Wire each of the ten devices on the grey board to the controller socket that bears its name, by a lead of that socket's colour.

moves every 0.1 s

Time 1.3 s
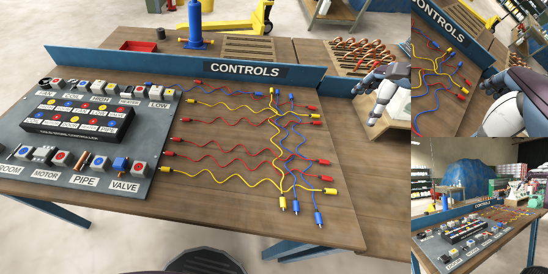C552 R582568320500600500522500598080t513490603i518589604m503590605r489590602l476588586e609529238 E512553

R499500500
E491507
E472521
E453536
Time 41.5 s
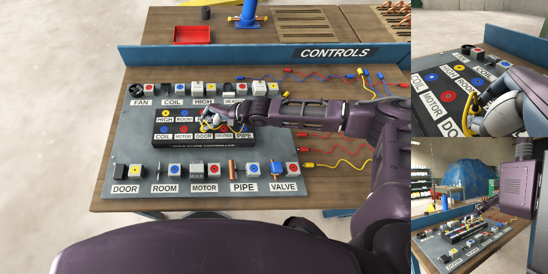C562 R496631328445580477451491587002t516529603i513550605m506538553r491536547l482535543e585572290 E500562

hold
hold
R500502499500500499500t499516494i503482493
R499498499t499500500i500499500
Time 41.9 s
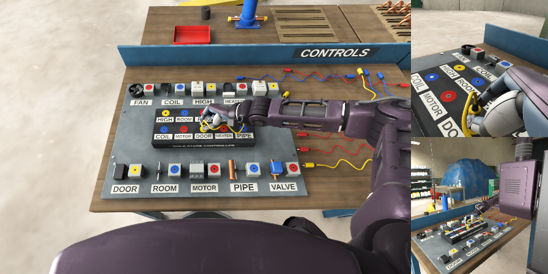C562 R496631328445581478451491587003t516529603i514550605m506538553r491536547l482535543e586572290 E500562

R498497499500500500500t500498500i499502500
R499497500t501496500i499504500
R501495501497500499500t500495500i499505499m500500502r500500501l500500501
R503492502495500497500t499495500i500505499m500497504r500500503l500498504
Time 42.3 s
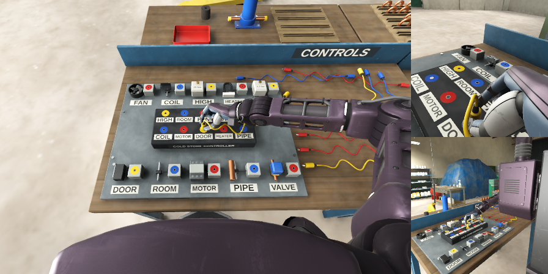C562 R496630328445580476451493587009t516525604i513554606m506538553r491536547l482535543e586570290 E500562

R503491503495500496500t498497501i500503500m500498506r500499503l500499503e497473512
R503492502496500497500i500501500m500499506r500498506l501498505e497476510
R502495501497500498500t498500500m499501505e497487506
R500498500m499501504r500500503l501499503
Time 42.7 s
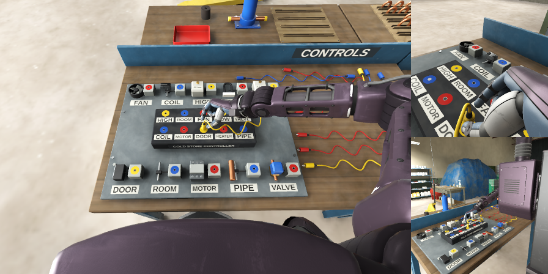C562 R498627329449581471451500587012t514521605i513557605m506536560r491534553l482533548e585562293 E500562

Rm500500502r500500502
Rl500500501
R498500499m500500501
R496500497
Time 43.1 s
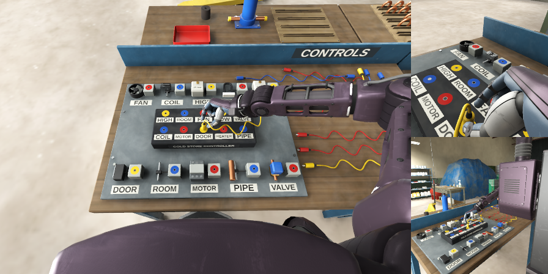C562 R498627329449581471451500587012t513522604i513557605m505536562r491534555l482533550e585562294 E500562

R494500496
R495500497
R497499498
hold
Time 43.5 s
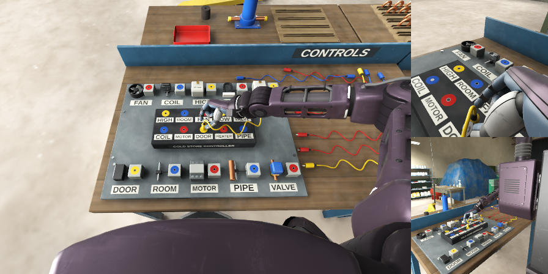C562 R496627328449581471451500587012t513522604i513557605m505536562r491534555l482533550e584563293 E500562

Rt500504500i500496500
hold
Ri500496500
Rt500503500i500496500
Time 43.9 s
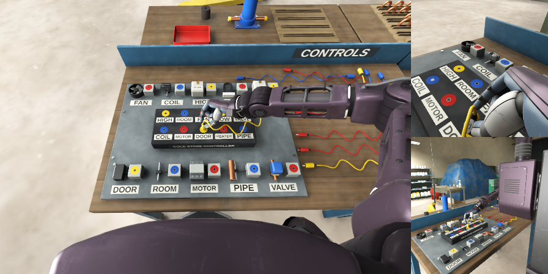C562 R496627328449581471451500587007t513525604i513553605m505536562r491534555l482533550e585563293 E500562

Rt500503500i500496500
Ri500496500
Rt499503500i500495500
Rt500503500i501495500
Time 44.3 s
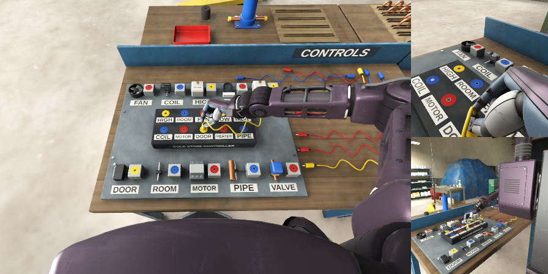C562 R496627328449581471451500587001t513528604i513548606m505536563r491534555l482533550e585563293 E500562

Rt500503500i501495500
Rt500499500i501495499
Rt500502500i500496499
Rt501507498i501493497m500500498r500500499l500500499
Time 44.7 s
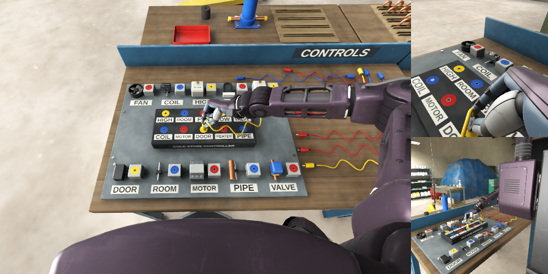C562 R496627328449581471451500587000t513528605i514545606m505536562r491534555l482533550e585563293 E500562

Rt501511497i501493497m500500497r500500498l501500498
R497501500t501511497i501492497
R496502500i502490497m500500497r500500498l501501498
Rm500500497r500500498l501500498
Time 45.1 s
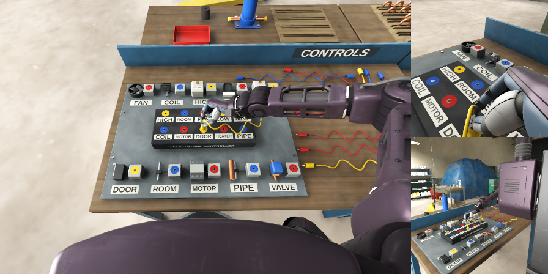C562 R496627328449581471451500587000t513530604i514545606m505536559r491534553l482533548e584564294 E500562

R498502499500500500500t501510497i502489496r500500498
R499502499i501489496m500500497r500500498l500500498
Rr500500498l500500498
Rm500500497r500500498
R500505500
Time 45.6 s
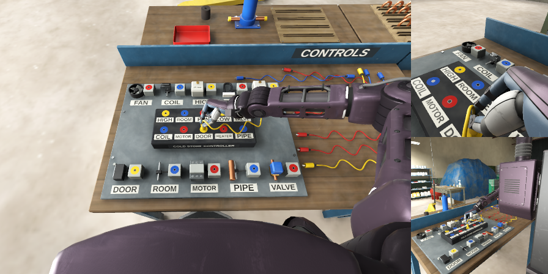C562 R496627328449581471451500587000t513530604i514545606m505537555r492534550l482533545e584564294 E500562

R501508500t500511497m500501498r500501498l500501498
R501510499
R501511499
R501511499
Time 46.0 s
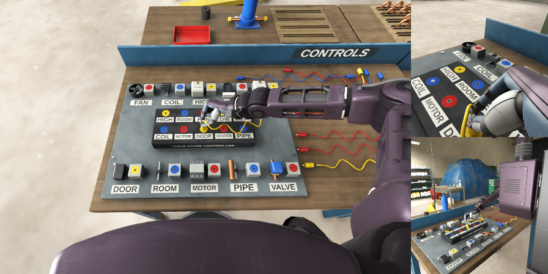C562 R496627329448580472451499587000t514530605i514545606m505537553r492535548l482534543e584564294 E500562

Ri501488495m500500499r500501499l500501499
hold
hold
R500502499500500499500i502489496
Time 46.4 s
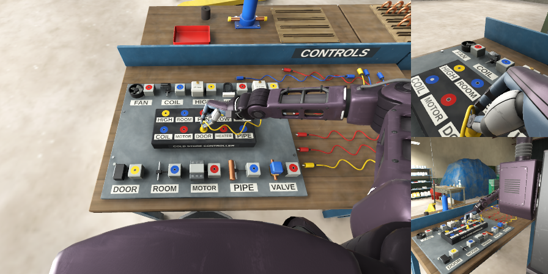C562 R496628329448580471451499587000t514530605i514544605m505538553r492536547l482535542e584565294 E500562

R499498499500500500500t499507497i501495498m500500502r500500501l500500501
Rt499497499i499506500m500499506r500498505l500499502
R499498500t500490500i499513500l501498505
Rt500490500i499515499m500499507r500499507l501498506
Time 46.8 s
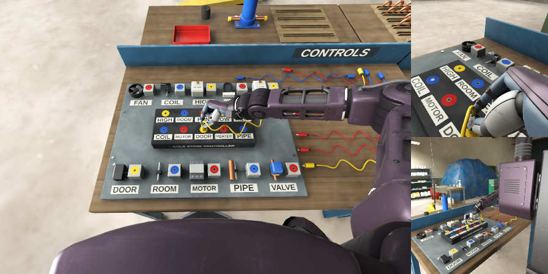C562 R496628328448580471451499587003t513527604i513549605m505537557r492534551l482534545e584565293 E500562

Rt500491500i499511500r500500504
R499500499t500496500i500505500l500500503
Rt500499500i500501500m500500502r500500501
R500499500
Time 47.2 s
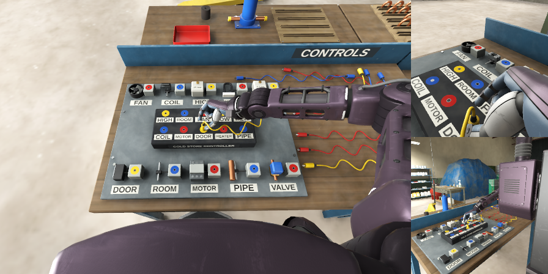C562 R496627328448580471451499587016t513519604i513560605m505536562r492534555l482533550e584564293 E500562

R504492502
R508483504
R507470504e506472501
R507462503503499500500e510469497
